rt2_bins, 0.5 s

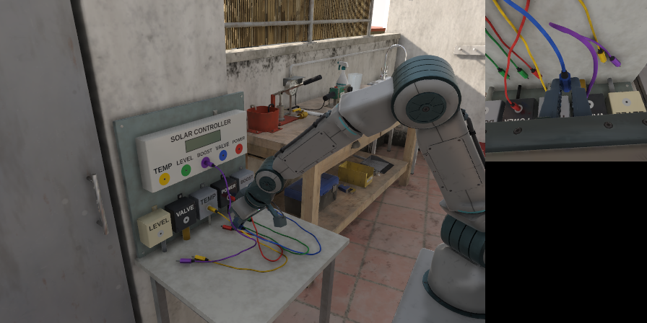R 592 162 123, 55 -7 -83, 11 99 -1, 12. Base. Camera 97 787 637, 56 -74 -38, -80 -59 -3

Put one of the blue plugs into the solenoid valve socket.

0 172 149 122 129 129 129 255 128 128 128
